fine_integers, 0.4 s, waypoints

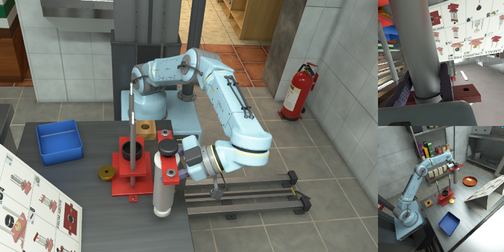R 693 -11 226, -1 -88 -47, 100 -1 -1, 49. Camera 1186 -103 804, -74 19 -65, 16 98 11
69341,-1060,22604,15663,15606,-9479,4911

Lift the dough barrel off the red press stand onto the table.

70515,-2742,16862,15613,15620,-9485,3973
